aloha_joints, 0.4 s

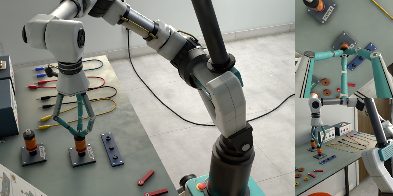R joints 151 13 -106 78 -53 92 51, 587 70 94, 1 1 -100, -99 -16 -1, 6, tips 0 -8 197, 8 5 198, -9 6 198. Torso joints 94. Camera 668 879 766, -27 -77 -57, -94 33 0
[2.630, 0.224, -1.856, 1.358, -0.926, 1.599, 0.889, 0.03, 0.000, -0.008, 0.197, 0.008, 0.005, 0.198, -0.009, 0.006, 0.198, 0.094]

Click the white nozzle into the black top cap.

[2.618, 0.222, -1.863, 1.371, -0.935, 1.586, 0.894, 0.33, 0.000, 0.025, 0.181, -0.036, -0.020, 0.171, 0.036, -0.020, 0.171, 0.093]
